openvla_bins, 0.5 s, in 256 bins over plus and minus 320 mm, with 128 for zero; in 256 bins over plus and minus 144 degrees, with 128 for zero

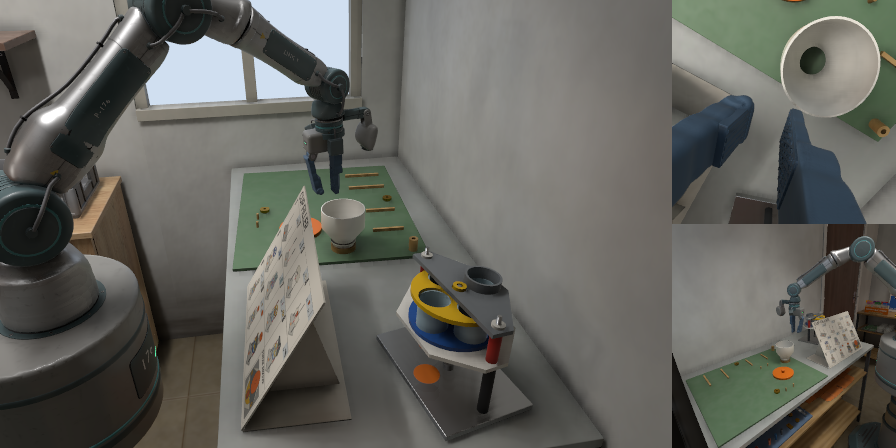R -9 -88 1213, 4 87 49, 93 -22 30, 26. Base. Camera 733, -1 -87 -49

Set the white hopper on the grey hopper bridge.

120 137 149 127 127 129 73 128 128 128
